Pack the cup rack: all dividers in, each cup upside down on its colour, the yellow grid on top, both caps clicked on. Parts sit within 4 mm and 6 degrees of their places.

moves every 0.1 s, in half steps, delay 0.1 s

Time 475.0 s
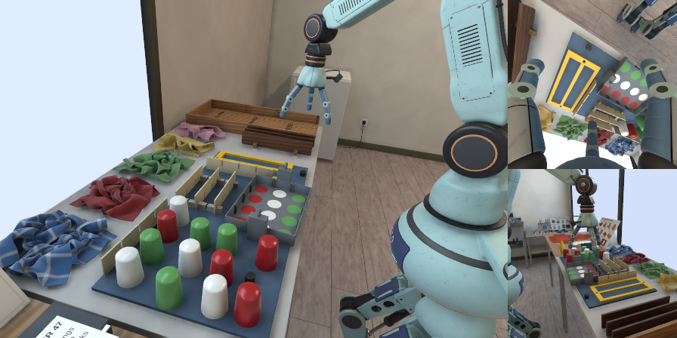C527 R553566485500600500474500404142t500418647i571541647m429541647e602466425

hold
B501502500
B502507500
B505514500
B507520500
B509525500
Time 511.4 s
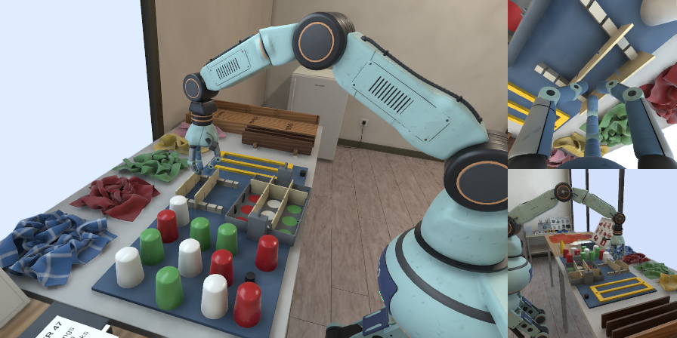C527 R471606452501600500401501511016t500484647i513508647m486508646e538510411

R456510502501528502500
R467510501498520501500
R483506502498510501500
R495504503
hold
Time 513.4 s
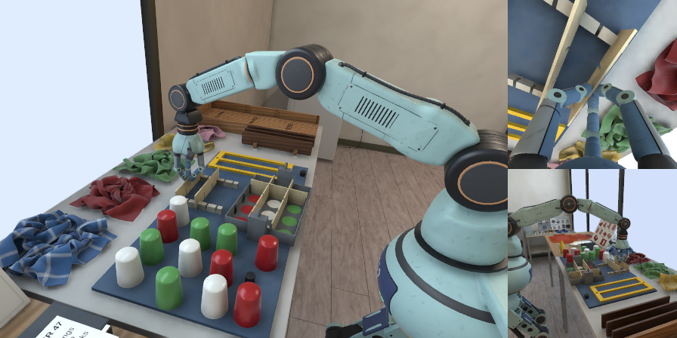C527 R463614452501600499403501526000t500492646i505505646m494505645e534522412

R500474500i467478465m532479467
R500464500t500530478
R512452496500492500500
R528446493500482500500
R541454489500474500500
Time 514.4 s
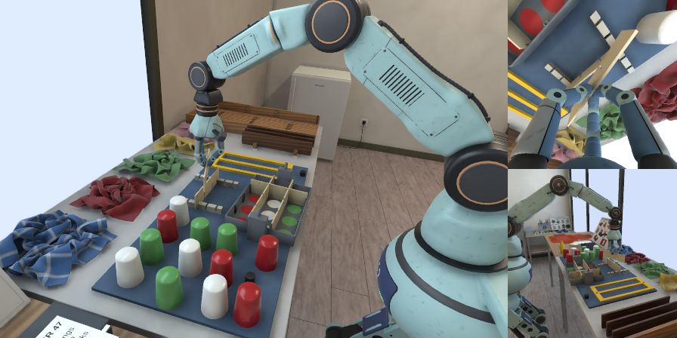C527 R480597447500600500401500487000t500492646i505505646m494505645e546495406

R552496483500466500500
R553496485500466500500
R555498484499464498500
R554500482499464498500
R552500483499466498500
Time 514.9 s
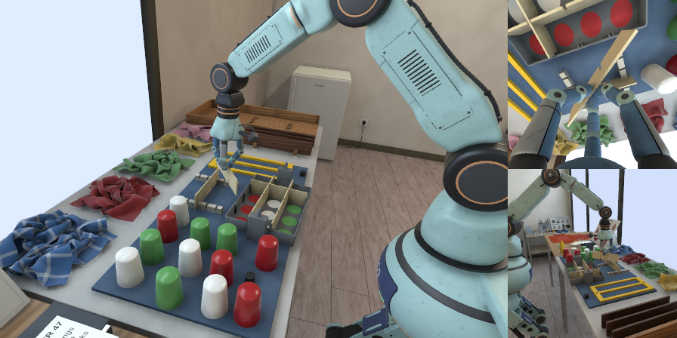C527 R495597442500600500411500454000t500492646i505505646m494505645e554485403

R552498483499466498500
R552500483500466500500
R552500483500466500500
R552500483499466498500
R552502483499466498500
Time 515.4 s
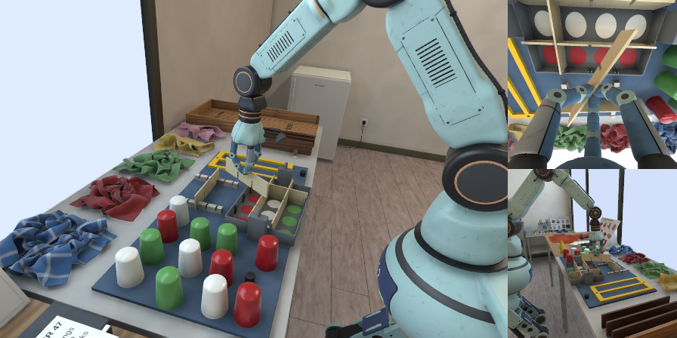C527 R510597437500600500431500428000t500492646i505505646m494505645e562477399

R552502483500466500500t500530477i469476466m532478467
R552504483500466500500
R554506482500464500500
R550508484499466498500
R541512489501472497500
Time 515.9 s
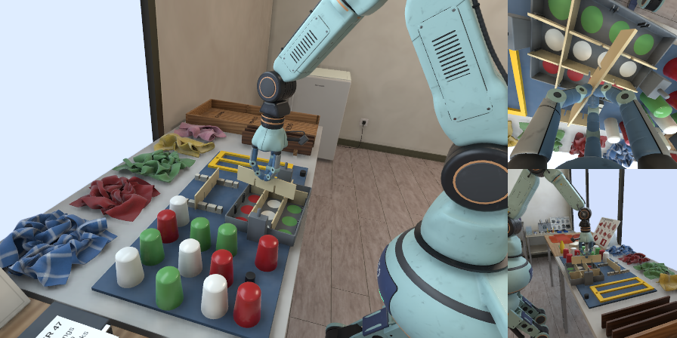C527 R524598432500600499458499409000t500492646i505505646m495505645e569472396

R530514492502480499500
R515510495t500530478i467479465m532479467
hold
R500500500499500498500
hold
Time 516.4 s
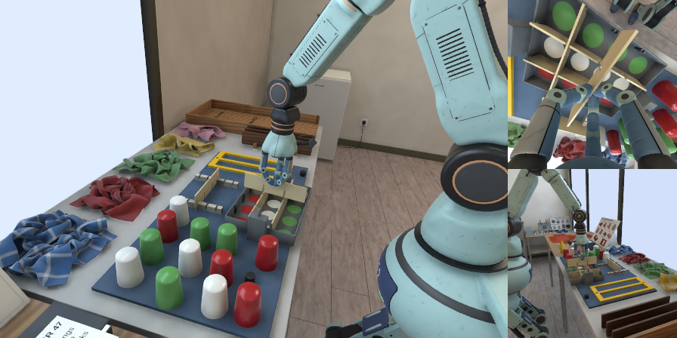C527 R528600431501600500467500406000t500492646i505505646m494505645e570471396

hold
hold
R501504502498498501500
R499508503
R499510503
R501510502
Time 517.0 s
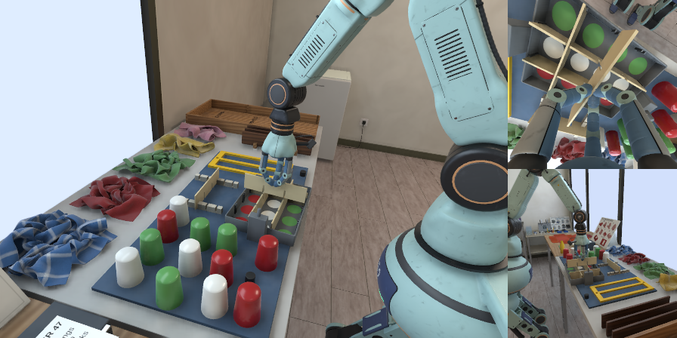C527 R528602432500600499468499405000t500492646i505505646m494505645e569472397

R500510500
R500512500
R500512500
R500510500
R500510500
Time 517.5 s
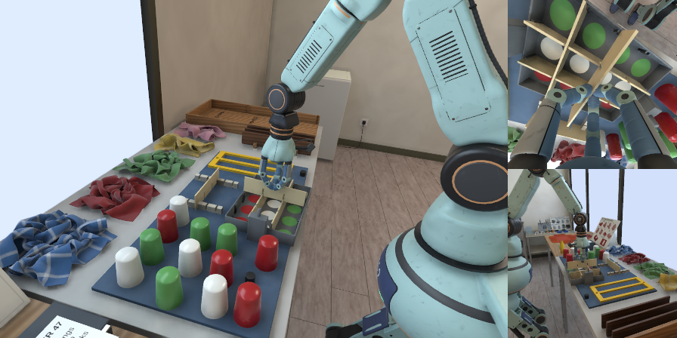C527 R528605432500600499467499405000t500492646i505505646m494505645e567473398

R500510500
R500508500
R501506497
R500502496
R499500498
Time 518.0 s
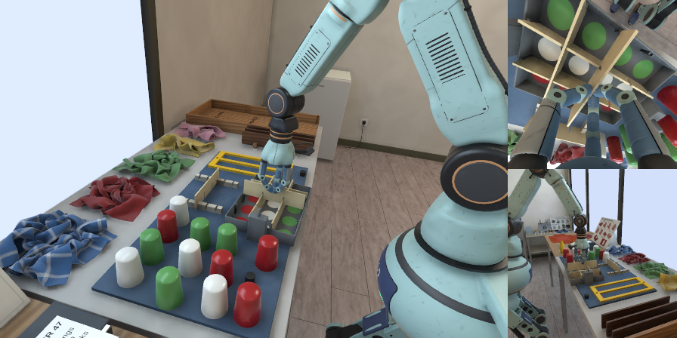C527 R528607431500600499467499405000t500492646i505505646m494505645e566474399

R503500505
R504502507
R500504500
R498504496
hold
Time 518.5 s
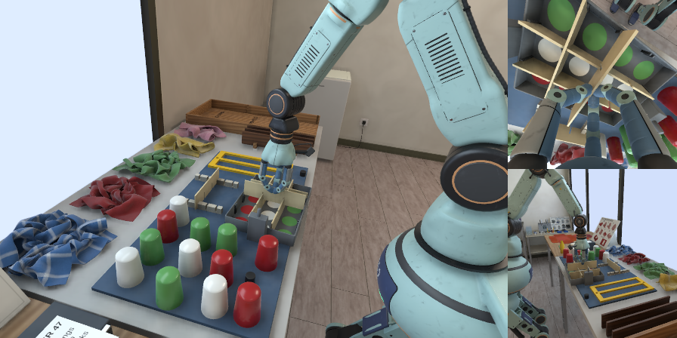C527 R528608432500600499468499405000t500492646i505505646m495505645e566475399

hold
hold
R500504500
R500510500
R500512500
R500510500
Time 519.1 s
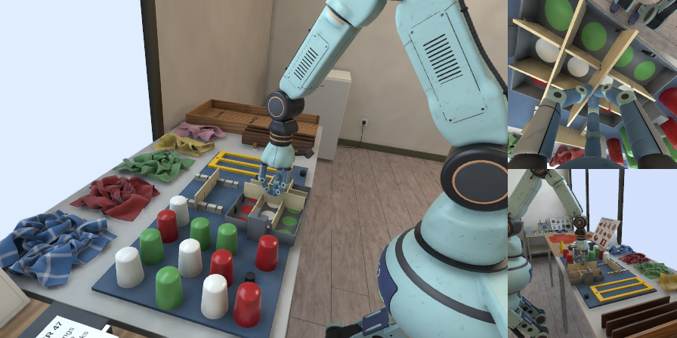C527 R528609432500600499468499405000t500492646i505505646m494505645e565475400

R500510500
R500512500502500499500
R500512500
R500510500
R500510500
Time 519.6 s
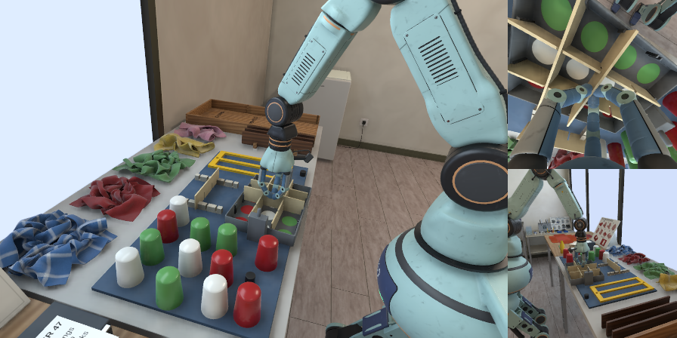C527 R528612432501600500467500405000t500492646i505505646m495505645e563477401

R500510500
R500508500
R500506500t500523484i473482476m526483477
Rt500508496i490493494m510494494
R500500500t500499500i501500500m499500500
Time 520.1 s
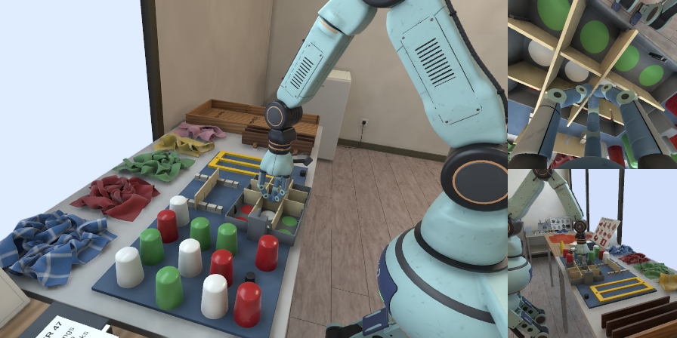C527 R528614432501600500468500405000t500491646i505506646m494505645e562478402

Rt500497500i502501500m498501500
Rt500497499i503502499m497502499
hold
Rm499500500
R500496500t500497501i504502501m497501501
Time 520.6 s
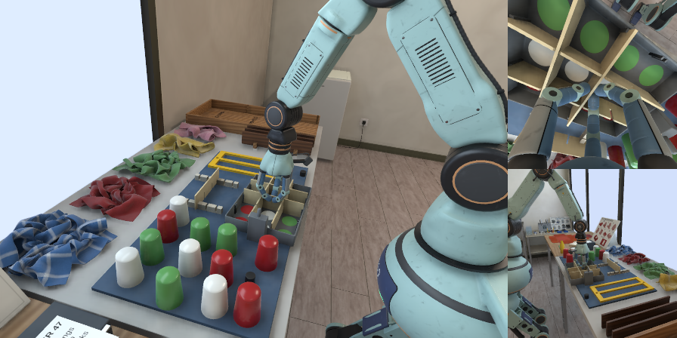C527 R528614432501600500468500405008t500488646i508508645m491508645e562478402

R500484500i505501501m496501501
R498474501t500497501
R487470504500510500500i503500500m497500501
R473474509500522500500
R465482511500530500500
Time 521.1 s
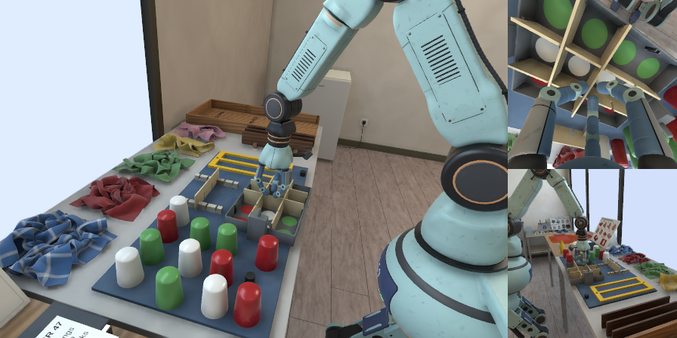C527 R525608433501600500460500408016t500484647i513509646m487508646e564476400

R461488512500534500500
R460492513500534500500
R460496513498534501500
R460496513498534501500
R460498513500534500500
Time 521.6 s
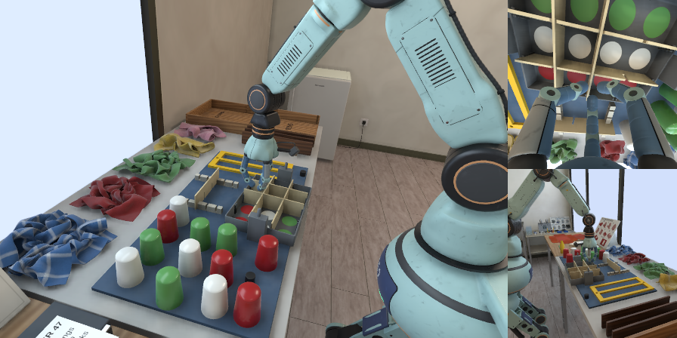C527 R515606436501600499433500426016t500484647i514509646m486508646e560479401

R459498511501534502500
R460500513501534502500
R461500512500534500500
R461500512500534500500
R460500513501534502500
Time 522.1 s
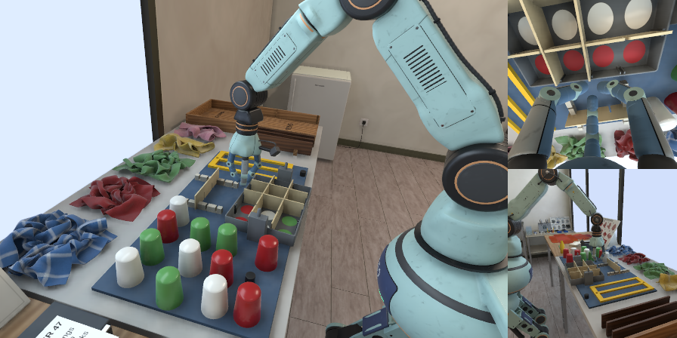C527 R504606440501600499412500452016t500484647i514509646m486508646e555484403

R460500513500534500500
R460500513500534500500
R460502513501534502500
R460500513501534502500
R461500512500534500500
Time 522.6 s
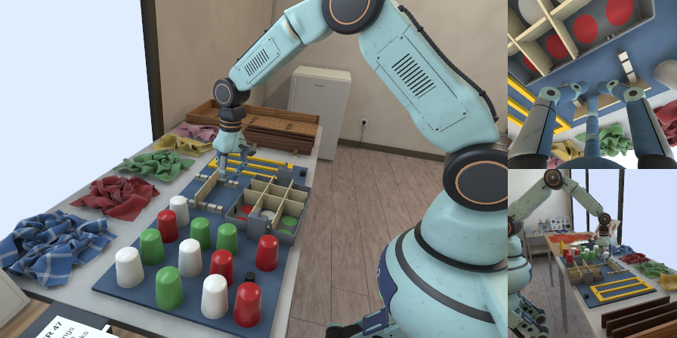C527 R492606443500600500401500483016t500484647i514509646m486508646e549491406

R461502511500534500500
R459504511500534500500
R460504513501534502500
R461506512501534502500
R468508512500528500500
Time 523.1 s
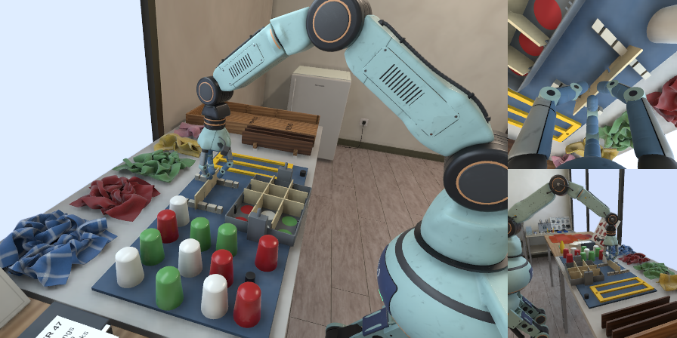C527 R481607447500600500401500516016t500484647i514509646m486508646e544499408

R475510508500520500500
R487508504500512500500
hold
hold
hold
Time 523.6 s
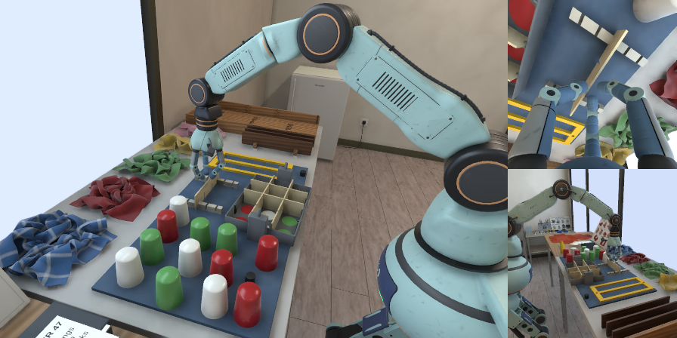C527 R478608448501600499403501526016t500484647i514509646m486508646e541503409

R498508501
R498518501
R498524501
R500524500t500506499i497497500m504498500
R500518500
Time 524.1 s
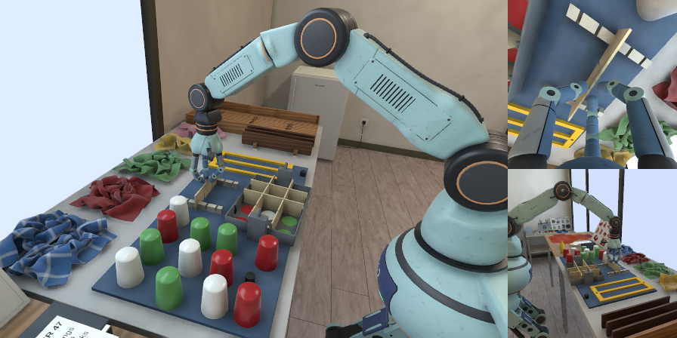C527 R477613448501600499403501526015t500485647i513508646m487508647e540506410

R500510500t500505500i497497500m504497500
Rt500500501i496498500m504497500
Rt500499500i496498500m500499500
Ri496497500
Ri495497500
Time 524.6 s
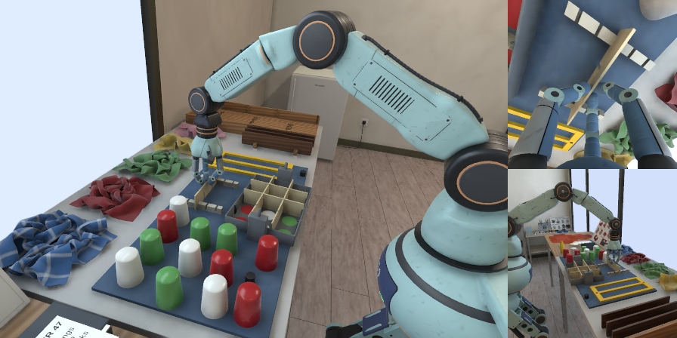C527 R477614448501600500403501526007t500488647i509505647m490506647e540506410

R500502500i495497500m499500500
Rt500506497i492495495m508496496
R500494500t500518490i479487482m523487484
R501484502t500528482i469481468m533481471
R501474502t500529479i467480465m533481467
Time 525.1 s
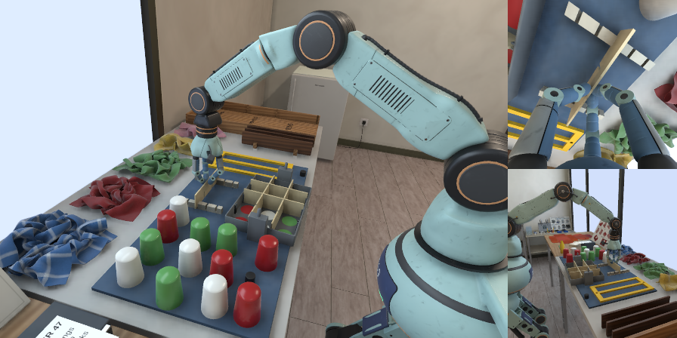C527 R477613448501600500403501526000t500490646i504504645m494504645e540505410

R502466499501498502500
R510456493500490500500m532481468
R520452486500482500500
R528460480500474500500
R535474476500468500500
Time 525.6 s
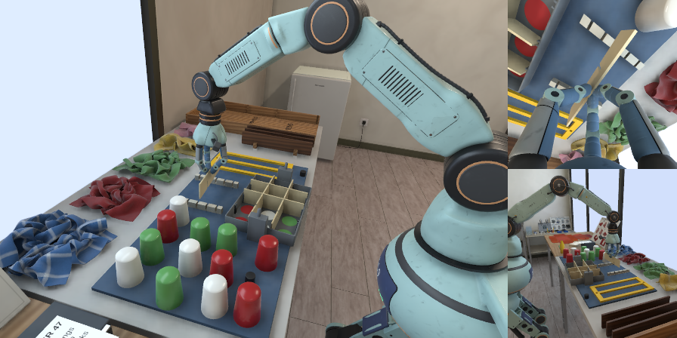C527 R481602445500600500401500513000t500491645i504504645m494504644e545496406

R537482475500466500500
R534488474499466498500
R536492473499466498500
R537494475500466500500
R537494475500466500500
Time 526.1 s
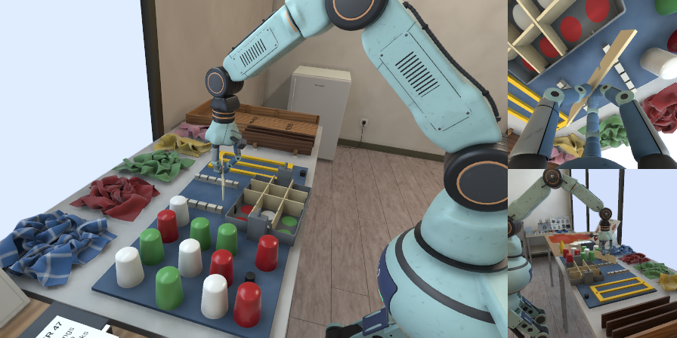C527 R492599438500600500402500481000t500491645i504504645m494504644e552486402

R536496473499464498500
R536498473499464498500
R535500476500466500500
R535500476500466500500
R536500473499466498500
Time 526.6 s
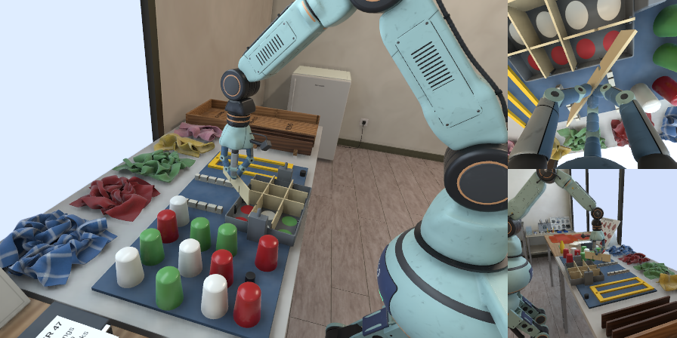C527 R502598431500600500414500449000t500491645i504504645m494504644e558479397

R536500473499466498500
R537500475500466500500
R537500475500466500500
R537500475500466500500
R537502475499466498500
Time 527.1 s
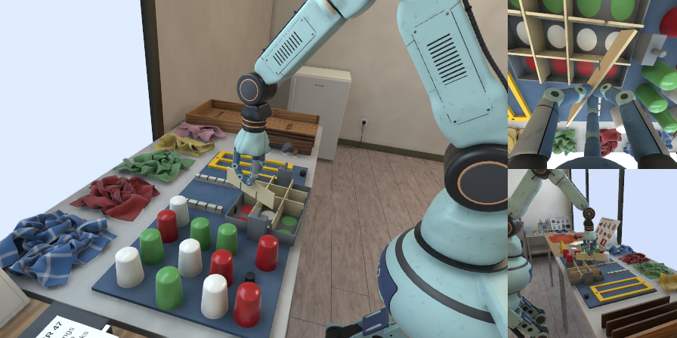C527 R512598424500600500435500424000t500491645i504504645m494504644e564474393

R535502476499466498500
R536504473500466500500
R534504474500468500500
R531508478499472498500
R522510485500478500500
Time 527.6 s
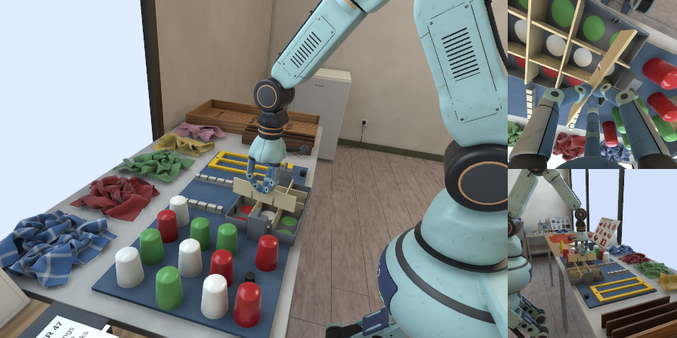C527 R521600417500600500462500408000t500491645i504504645m494504644e569470390

R512508492500488500500
hold
hold
hold
R500502500
R503506501498498501500
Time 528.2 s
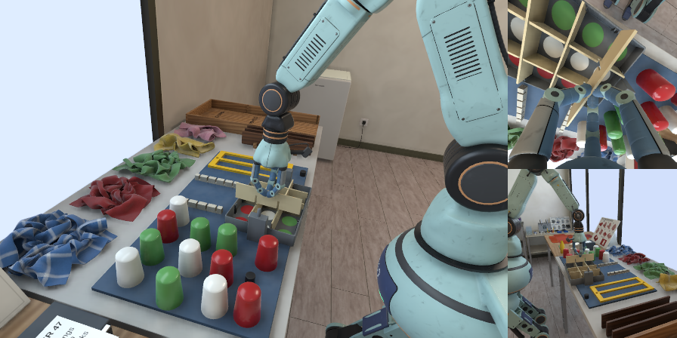C527 R523601416500600500467500406000t500491645i504504645m494504644e569470390

R503510501
R501510502
R500510500
R500510500
R500512500
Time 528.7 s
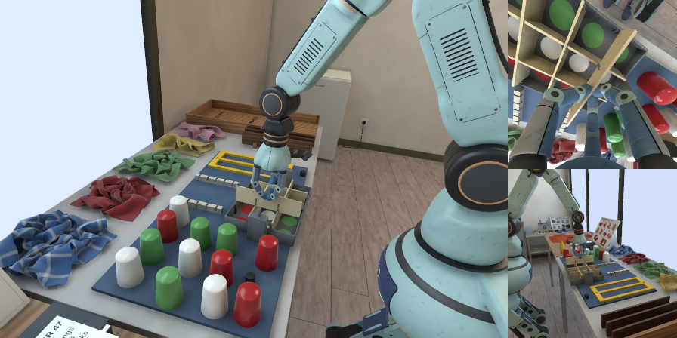C527 R523604416500600499467499405000t500491645i504504645m494504644e567471391

R500512500
R500510500
R500510500
R500508500
R499506498
